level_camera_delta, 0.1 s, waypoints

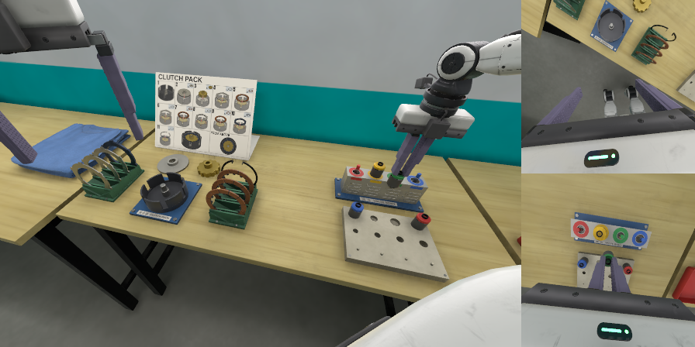R 370 358 417, 0 100 0, 97 0 -23, 14. L -258 167 262, 0 100 0, 91 0 42, 128. Base. Camera 517, 0 66 75, 100 0 0

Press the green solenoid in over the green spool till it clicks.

R532470540501501499486 L499500500 B500500500
